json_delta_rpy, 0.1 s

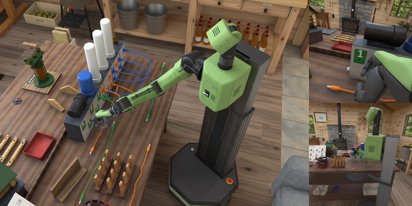R 554 -395 917, 41 10 -90, 40 -91 8, 9, tips 18 30 106, 18 64 108, 6 43 74, -10 40 66. Base. Camera 1023 561 2345, -44 -47 -76, -73 68 0

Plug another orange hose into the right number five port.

{"arm": {"position": {"x": 14.3, "y": -1.3, "z": -15.5}, "rotation": {"roll": -1.7, "pitch": -0.2, "yaw": 3.1}, "grip": 0.10}}
